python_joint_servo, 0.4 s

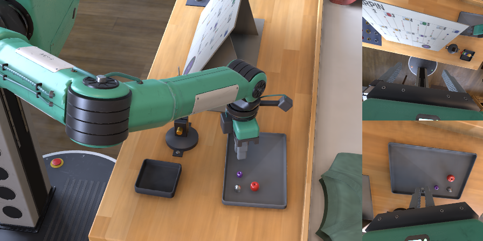R joints 106 39 -121 99 -81 67 35, 601 -222 894, 1 0 -100, 33 -94 0, 12. L joints 120 31 -81 112 -57 102 -94, 420 81 1219, 0 0 -100, 0 -100 0, 110. Torso joints 605. Camera 652 -1160 1901, -14 70 -70, 99 16 -3
right.servo_j([1.848, 0.684, -2.119, 1.731, -1.414, 1.174, 0.617])
right.gripper.move(0.012)
left.servo_j([2.090, 0.542, -1.413, 1.952, -0.992, 1.775, -1.634])
left.gripper.move(0.110)
torso.move(0.605)

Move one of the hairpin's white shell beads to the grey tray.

right.servo_j([1.836, 0.681, -2.122, 1.727, -1.425, 1.163, 0.621])
right.gripper.move(0.009)
